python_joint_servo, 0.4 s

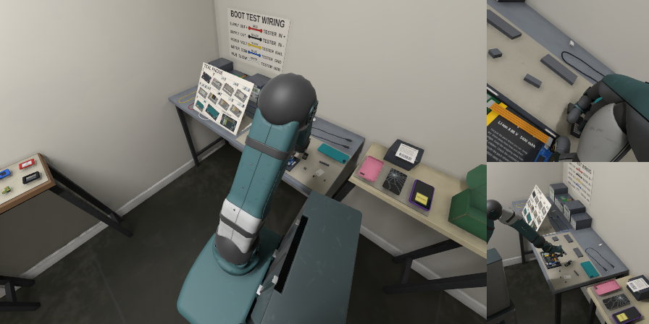R joints 93 22 123 -6 12, 57 -527 909, 12 -8 -99, -21 -98 6, 12, tips 17 27 106, 18 66 108, 6 43 74. Torso joints 592. Base. Head -59 50. Camera -21 106 1540, 33 -55 -77, -86 -51 0
arm.servo_j([1.617, 0.387, 2.147, -0.107, 0.211])
arm.gripper.move(0.012)
arm.move_thumb(0.017, 0.027, 0.106)
arm.move_index(0.018, 0.066, 0.108)
arm.move_middle(0.006, 0.043, 0.074)
torso.move(0.592)
base.move(0.000, 0.000, 0.000)
head.move(-1.035, 0.874)

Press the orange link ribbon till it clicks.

arm.gripper.move(0.020)
arm.move_thumb(0.066, 0.069, 0.096)
arm.move_index(0.021, 0.129, 0.109)
arm.move_middle(0.003, 0.095, 0.126)
head.move(-1.033, 0.875)
